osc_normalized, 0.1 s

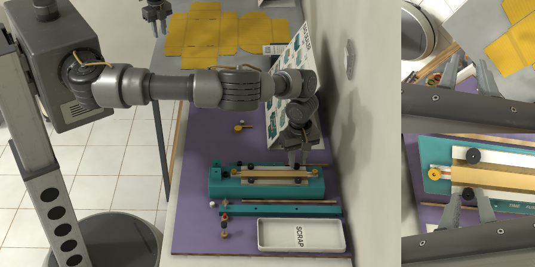R 576 -489 908, 0 -1 -100, -98 22 0, 26. L 510 339 986, 0 0 -100, 99 11 0, 28. Base. Camera -154 -1331 1973, 33 68 -65, 88 -48 -6

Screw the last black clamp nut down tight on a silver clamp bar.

[0.000, 0.000, 0.000, 0.000, 0.000, 0.000, 0.54, 0.000, 0.000, 0.000, 0.000, 0.000, 0.000, 0.48, 0.000, 0.000, 0.000]
